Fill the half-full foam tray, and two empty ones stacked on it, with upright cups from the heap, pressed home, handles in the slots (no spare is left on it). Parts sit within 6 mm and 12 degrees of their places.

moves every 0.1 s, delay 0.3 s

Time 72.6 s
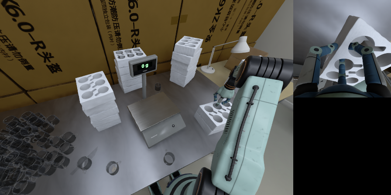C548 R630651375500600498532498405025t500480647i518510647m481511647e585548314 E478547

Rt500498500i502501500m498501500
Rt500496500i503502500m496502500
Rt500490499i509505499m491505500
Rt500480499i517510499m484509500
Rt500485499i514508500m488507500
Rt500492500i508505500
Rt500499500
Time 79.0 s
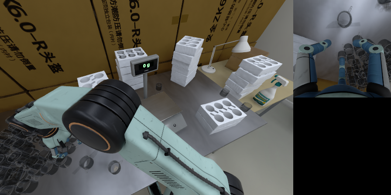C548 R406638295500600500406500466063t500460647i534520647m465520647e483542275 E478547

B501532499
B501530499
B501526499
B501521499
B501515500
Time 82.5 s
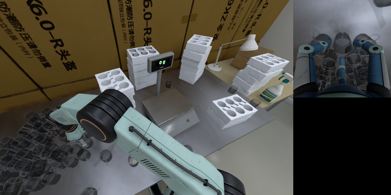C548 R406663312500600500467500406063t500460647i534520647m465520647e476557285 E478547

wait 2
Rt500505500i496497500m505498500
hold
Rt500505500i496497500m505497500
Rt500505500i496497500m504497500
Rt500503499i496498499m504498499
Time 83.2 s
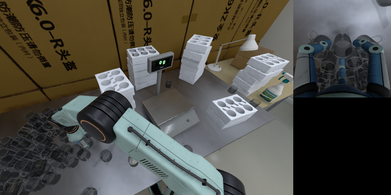C548 R406666312500600500467500406062t500461647i533520647m466519647e476559285 E478547

Rt500507498i491495497m509495497
Rt500510496i487492495m513492495
Rt500510497
R500494500
R500483500i488493496
R500471500
R500462500
R500453500
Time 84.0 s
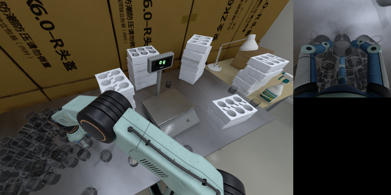C548 R406665312500600500467500406053t500465646i530517646m470517646e476558285 E478547

R500445500
R508443499500501499500
R521448498500503499500
R537460497500504500500
R552474496500506500500
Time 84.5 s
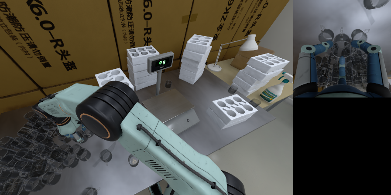C548 R406642312499600500467500406053t500465646i530517646m470517646e481548282 E478547

R561485496499507499500
R563491496499507499500
R563494498500507499500
R564495499500507499500
R564496500499507499500
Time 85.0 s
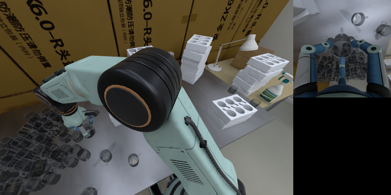C548 R428623310499600500459500409053t500465646i530517646m470517646e502527278 E478547

R565497502499507499500
R565499504500507499500
R565499506500508499500
R564499508500508498500
R563499511500507498500
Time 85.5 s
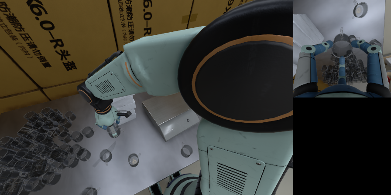C548 R462621310499600500447499415053t500465646i530517646m470517646e526514271 E478547

R563500515500508499500
R561500518500508499500
R562500520500508499500
R561500520500507498500
R561500520500507498500
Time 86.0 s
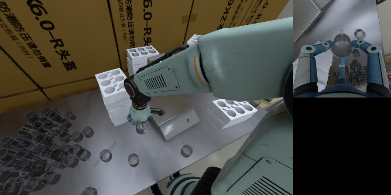C548 R497620315498600500436499424053t500465646i530517646m470517646e543509260 E478547

R561500518500507499500
R564500517501508499500
R564500514501508498500
R563500513500507498500
R562499514500507498500
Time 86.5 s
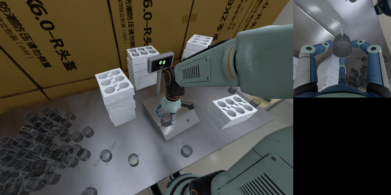C548 R530620325498600499426498433053t500465646i530517646m470517646e545508256 E478547

R563500517500508498500
R563500520500508499500
R561500522500507499500
R560500525500507498500
R558501527500507498500
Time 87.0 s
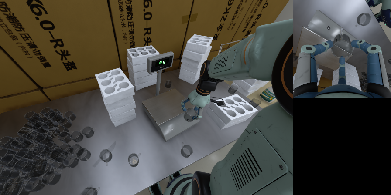C548 R564619333499600500417499445053t500465646i530517646m470517646e545510264 E478547

R559501529500508499500
R558501531501508499500
R556501531501507498500
R552501530500507499500
R549501530500506499500
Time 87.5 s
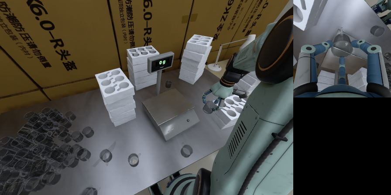C548 R596619347499600499410498456053t500465646i530517646m470517646e557516282 E478547

R543501527501505499500
R535500523501505499500
R528500519501504499500
R522501515501503499500
R515501510
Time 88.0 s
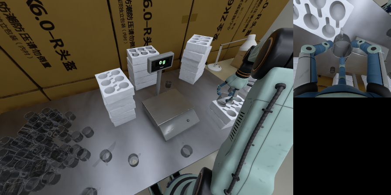C548 R623619363499600500406499467053t500465646i530517646m470517646e574528298 E478547

R506500504
R501499501
hold
hold
R501509501
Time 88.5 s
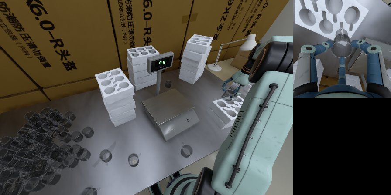C548 R633619370500600500404500472053t500465646i530517646m470517646e581535304 E478547

R501519501500501500500
R500525501
R500526500
R500523500
R500519500
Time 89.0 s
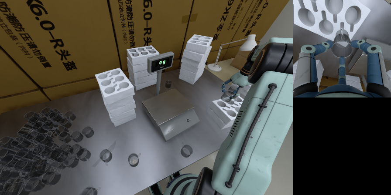C548 R633623370500600500404500472053t500465646i530517646m470517646e582536305 E478547

R499515500
R499510500
R500504500
R500501500
hold
